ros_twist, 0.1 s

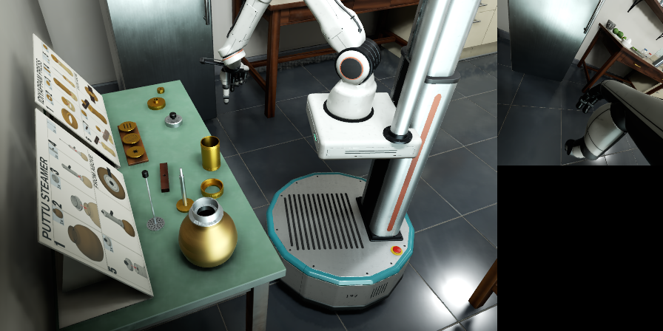R 474 -393 660, 7 0 -100, -14 -99 -1, 80, tips 21 16 177, 34 117 178, 9 117 178, -14 57 94, -30 55 85. Base. Camera 457 1158 1598, -4 -75 -66, -100 4 1

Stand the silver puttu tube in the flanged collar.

twist: {linear: {x: -0.001, y: 0.002, z: -0.099}, angular: {x: 0.00, y: 0.00, z: 0.00}}
gripper: {position: 0.080}
thumb: {thumb_x: 0.000, thumb_y: 0.000, thumb_z: 0.000}
index: {index_x: 0.000, index_y: 0.000, index_z: 0.000}
middle: {middle_x: 0.000, middle_y: 0.000, middle_z: 0.000}
ring: {ring_x: 0.000, ring_y: 0.000, ring_z: 0.000}
little: {little_x: 0.000, little_y: 0.000, little_z: 0.000}
cmd_vel: {linear: {x: 0.000, y: 0.000}, angular: {z: 0.00}}
